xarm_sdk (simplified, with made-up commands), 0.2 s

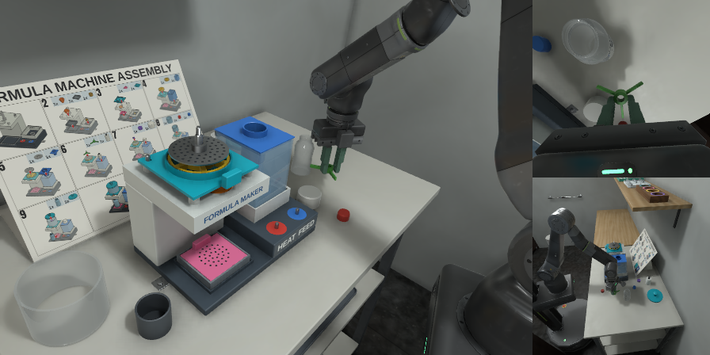R 463 -247 69, 0 0 -100, -72 -69 0, 23. Base. Camera 286 524 516, 34 -77 -54, -88 -46 9
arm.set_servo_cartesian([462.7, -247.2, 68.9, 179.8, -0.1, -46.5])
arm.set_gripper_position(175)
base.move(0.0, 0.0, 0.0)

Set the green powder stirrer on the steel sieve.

arm.set_servo_cartesian([473.8, -215.8, 110.2, 179.8, -0.1, -46.0])
arm.set_gripper_position(91)
base.move(-0.1, 0.1, 0.0)
